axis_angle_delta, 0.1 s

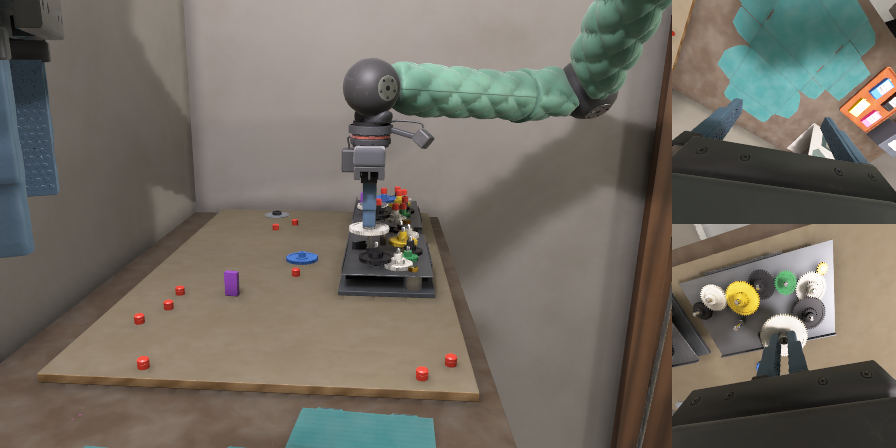R 322 -557 912, 0 0 -100, 42 91 0, 11. L 739 -13 1094, 0 0 -100, 0 100 0, 110. Base. Camera 693 297 1153, -33 -91 -26, -94 34 0

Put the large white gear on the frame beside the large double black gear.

right position: 0.0 0.0 -0.4; gripper: 0.0
left position: 0.0 0.0 0.0; rotation: -0.70 -0.65 0.30 0.1
base: 0.0 0.0 0.0
